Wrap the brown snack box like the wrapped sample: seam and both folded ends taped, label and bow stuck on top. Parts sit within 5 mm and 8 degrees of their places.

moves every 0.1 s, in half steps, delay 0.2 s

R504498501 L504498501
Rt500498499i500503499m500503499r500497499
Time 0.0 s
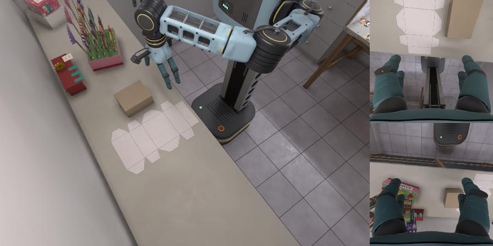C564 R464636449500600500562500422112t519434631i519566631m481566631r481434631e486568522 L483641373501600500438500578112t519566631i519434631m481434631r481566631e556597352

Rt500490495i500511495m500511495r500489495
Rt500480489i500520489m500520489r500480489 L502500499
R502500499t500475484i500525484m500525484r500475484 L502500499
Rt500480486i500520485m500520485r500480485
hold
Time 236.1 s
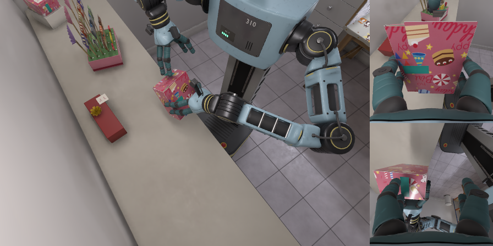C564 R496639382532591472560503580112t519434631i519566631m481566631r481433631e448612464 L500658357438555555567500575111t519561631i519433630m481434631r481561631e608640308

R484476510478450525500r500501500 L482512497520472462500
R481476509477446527500 L482512497520468460500
R477478508477444529500 L480512496521464458500
R473478507476440532500 L479512492519460456500
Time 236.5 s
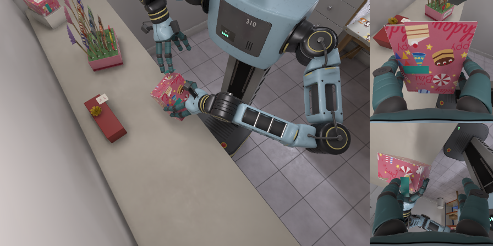C564 R494636384529591470542517589112t519434631i519566631m481566631r481433631e448612465 L498660356441560554557484581111t519561631i519433630m481434631r481561631e603640307

R469480507475436534500e504498520 L477512493520458454500
R465482506474432538500e506496523 L475512493521454452500
R461484505475428541500 L473514492523450451500
R457488504474424544500 L471514491521446450500
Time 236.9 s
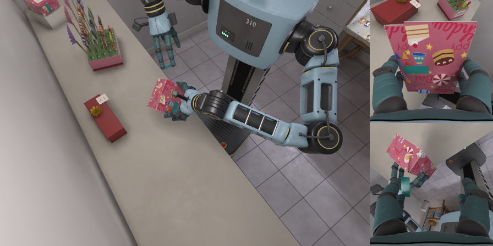C564 R490632384524591466506533594112t519434631i519566631m481566631r481434631e449612468 L494662355446569549532463587111t519561631i519433630m481434631r481561631e596638307

R456490501476420547500 L469516491522440448500
R454494501477416549500 L467516490520436447500
R450494500478414554500 L467516490518432447500
R448496499477412556500 L467518490517430449500
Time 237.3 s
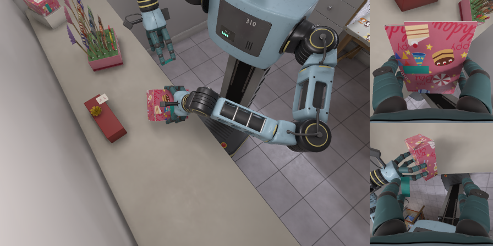C564 R482630385517591462459542581112t519434631i519566631m481566631r481434631e450612471 L489665353454578543493448585111t519561631i519433630m481434631r481561631e587635308

R449498497478412558500 L466518490515426450500
R451498498482412559500 L467520490512424452500
R451500498484414560500 L467520490510424453500
R451500496486416561500 L469520491507424456500
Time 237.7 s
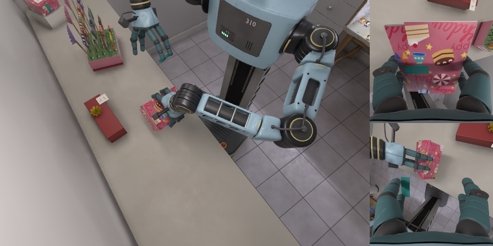C564 R473629384510590457416530545112t519434631i519566631m481566631r481434631e451613475 L484669351464586535446450568111t519561631i519433630m481434631r481561631e577632311

R453500496489418559500 L471520491506424458500
R455498497491422558500 L475522493503426461500
R457498498494424557500 L477522493502428465500
R459498498496430555500 L479524494499432468500
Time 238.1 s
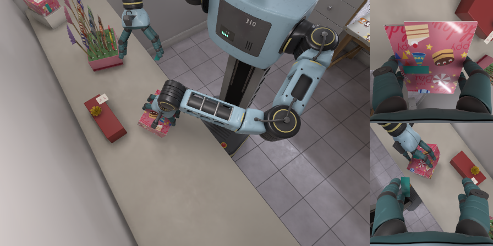C564 R465630384502588452400500498112t519434631i519566631m481566631r481434631e452614478 L478673349475593526412466534111t519561631i519433630m481434631r481561631e566629315

R461498497497434553500 L483522495498434472500
R463498497497438551500 L487524496495438474500
R465498498498442548500 L490522497494442477500
R469496499499446546500 L492522498494446479500
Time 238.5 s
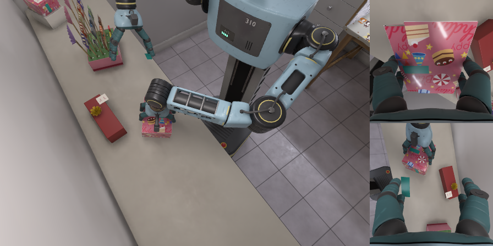C564 R457629383495586449414470459112t519434631i519566631m481566631r481434631e453614480 L474677348485597519401485496111t519561631i519433630m481434631r481561631e558627321

R471496500501450544500 L494522498493448481500
R473494500502452542500r500500501 L498522499493450483500
R475494499503458539500 L500520500492454485500
R484496499502470528500 L502514501495468490500
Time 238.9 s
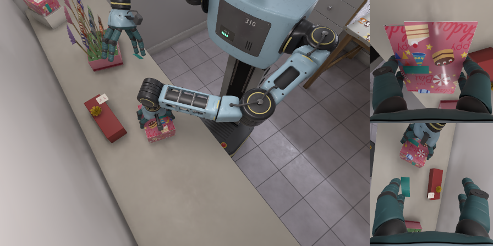C564 R451629383489584446442451435112t519434631i519566631m481566631r481434631e454615482 L472681347492599512407497465111t519561631i519433630m481434631r481561631e552627327

hold
R500498500
hold
Rr500501499
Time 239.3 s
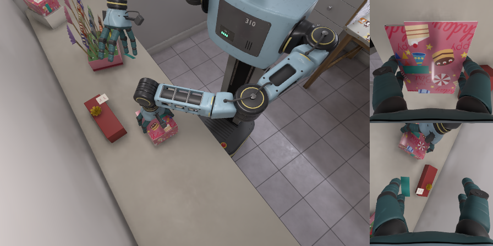C564 R447629383485582445465444425112t519434631i519566631m481566631r481434632e454615483 L472684347497600507416502446111t519561631i519433630m481434631r481561631e549627330

L502496501
hold
hold
R504498501
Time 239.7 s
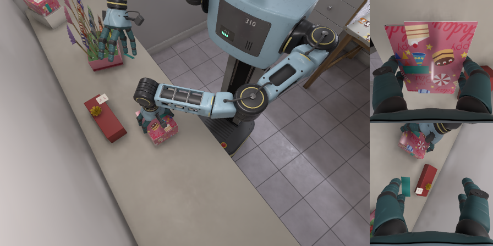C564 R447629383485582445465443425112t519434631i519566631m481566631r481435631e454615483 L472684347497600507416502446111t519561631i519433630m481435631r481561631e549627330

Rr500499500
hold
R506498502r500499500 L505498497
hold
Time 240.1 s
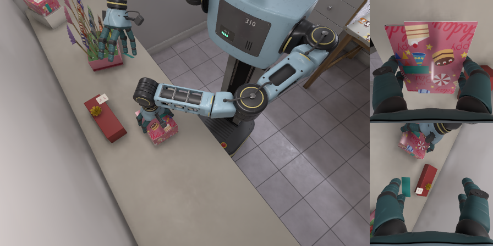C564 R447629383485582445465443425112t519434631i519566631m481566631r481435631e454615483 L472684347497600507416502446111t519561631i519433630m481435631r481561631e549627330

hold
hold
L504496501
hold
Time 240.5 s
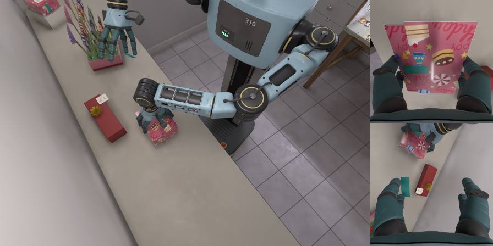C564 R447629383485582445465443425112t519434631i519566631m481566631r481434631e454615483 L472684347497600507416502446111t519561631i519433630m481435631r481561631e549627330

hold
L506518500498498501500
L507540498
L507548498
L504540499
L504526501
L504514501
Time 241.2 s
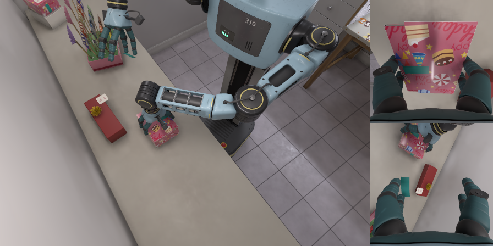C564 R447629383485582445465443425112t519434631i519566631m481566631r481434631e454615483 L472689346497600506417501445111t519561631i519433630m481435631r481561631e550629330

L504506501
Rr500500501
hold
hold
